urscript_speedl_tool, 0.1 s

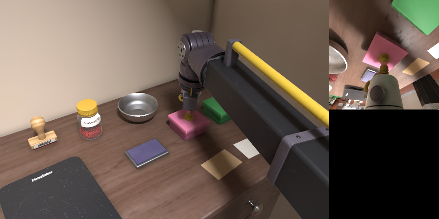R 79 442 560, 0 100 0, 99 0 -17, 0. Camera 1301, 2 60 80, 100 -4 0

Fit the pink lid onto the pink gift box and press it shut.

speedl(in_tool([-0.001, 0.000, 0.018, 0.00, 0.00, 0.00]), a=5)
rq_move(255)
